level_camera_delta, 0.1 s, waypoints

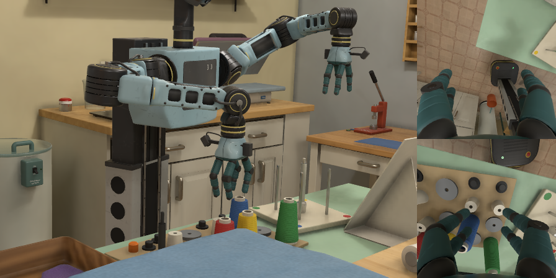R 69 413 1510, 1 100 0, 57 -1 82, 54, tips 19 -35 131, 19 35 131, -19 35 131, -19 -35 131. L 417 208 2009, 0 100 0, -49 0 -87, 112, tips 19 66 131, 19 -66 131, -19 -66 131, -19 66 131. Base. Camera 524, 1 19 98, 100 -3 0

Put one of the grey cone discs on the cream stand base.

R407543441500393501501t500499500i500501500m500500500r500500500 L501500500500500500500 B500501500
